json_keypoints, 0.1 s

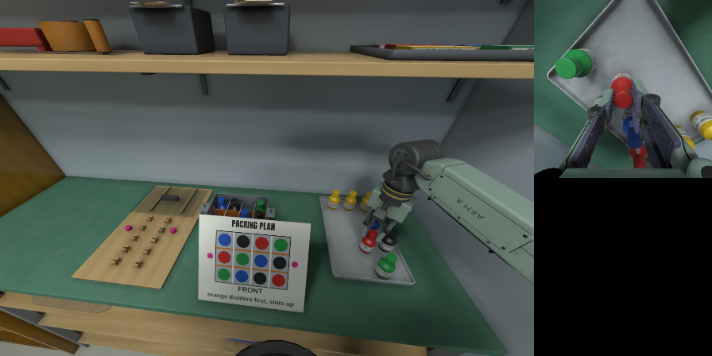R 607 -257 85, 0 0 -100, 66 75 0, 22. Base. Camera 243 9 526, 80 9 -60, 11 -99 0
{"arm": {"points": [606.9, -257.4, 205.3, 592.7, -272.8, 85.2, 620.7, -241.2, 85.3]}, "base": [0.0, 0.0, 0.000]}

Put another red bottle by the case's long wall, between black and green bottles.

{"arm": {"points": [608.3, -256.2, 227.2, 596.0, -269.6, 107.2, 620.2, -242.1, 107.3]}, "base": [0.0, 0.2, 0.000]}
